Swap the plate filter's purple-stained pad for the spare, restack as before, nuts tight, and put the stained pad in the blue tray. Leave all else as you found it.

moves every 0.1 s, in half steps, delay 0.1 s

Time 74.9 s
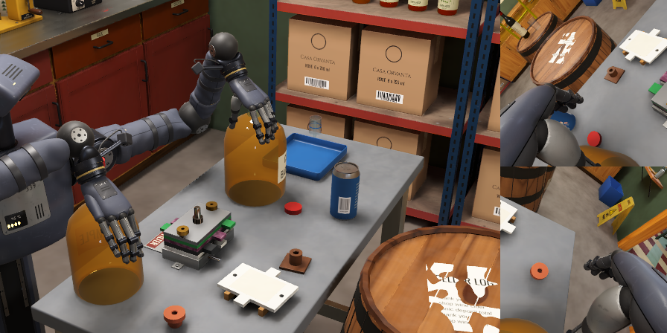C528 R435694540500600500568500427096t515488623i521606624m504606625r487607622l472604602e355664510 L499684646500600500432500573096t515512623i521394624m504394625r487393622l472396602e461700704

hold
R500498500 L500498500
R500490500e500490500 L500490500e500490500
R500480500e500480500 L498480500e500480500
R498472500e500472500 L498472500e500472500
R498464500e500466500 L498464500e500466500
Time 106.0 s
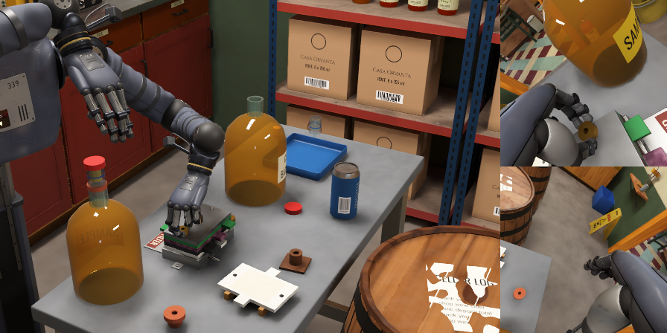C528 R436629540500600500568500427096t515488623i521606624m504606625r487607622l472604602e355599510 L462720592500600500543500590020t516470623i524435625m506435624r490460561l480461556e450690684

L498500498500410500500r500500497l500500498
L498500498500404500500l500500498e432544508
L498500498500402500500r500499498
L500500498500402498500e424564463
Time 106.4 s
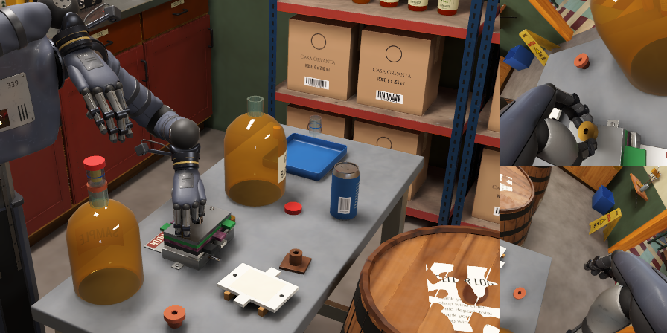C528 R436629540500600500568500427096t515488623i521606624m504606625r487607622l472604602e355599510 L461720592500600500480500598020t515470623i524435625m507435624r491460558l479460553e439696688

L500500496500402498500t505462482l500499499
L500498496500402498500m499517493r499499499
L502498498500402500500
L502498498500402500500
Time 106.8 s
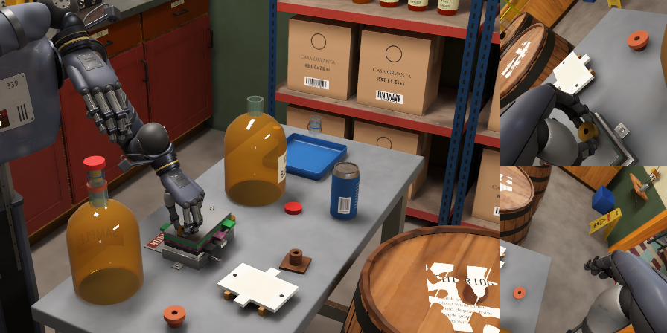C528 R435629540500600500568500427096t515488623i521606624m504606625r487607622l472604602e355599510 L461720592500600499421500561020t515470623i524435625m507435624r490459557l479459552e424709677

L502498496502424498500r500499499l500499499
L502498498502460498500
hold
hold
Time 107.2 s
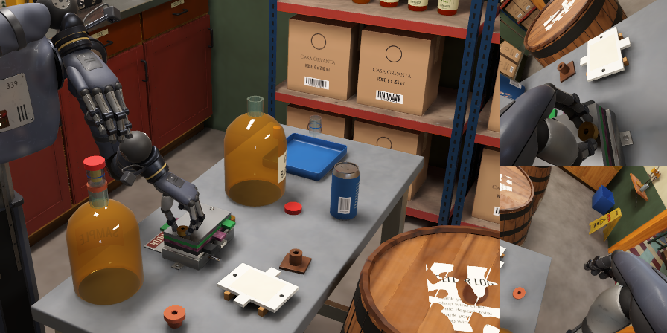C528 R435629540500600500568500427096t515488623i521606624m504606625r487607622l472604602e355599510 L461720592500600500402500521020t515470623i524435624m507435624r490458556l478458551e415715662

hold
Lt503480493i498509497m499509496
Lt499500500i500501500m500501500
Lt500501500i500499500m500499500
Lt500502500i500497500m501497500
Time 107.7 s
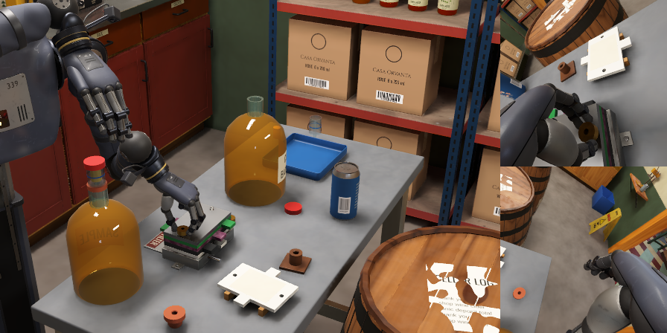C528 R435629540500600500568500427096t515488623i521606624m504606625r487607622l472604602e355599510 L461720592500600500402501521022t515472624i524435625m506435624r490458556l478458551e415715662

Lt500502499i500496500m500496500
Lt500506499i500494500m500494500r500501502l500501501
Lt500506500i500497500r500503503l501503503
Lt500503501i500498501r500501506l500502505
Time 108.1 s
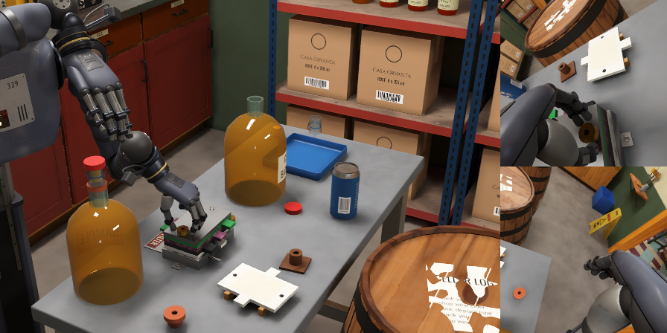C528 R435629540500600500568500427096t515488623i521606624m504606625r487607622l472604602e355599510 L461720592501600500402501521033t515477623i524429625m507429625r490459557l478459552e415715662

L502500500498500498500m500499501r500501504l500501503
L508500498497500490500r500500503l500500502
L511498489497504488500r500500502l501500502
L512498473500510494500r500500502
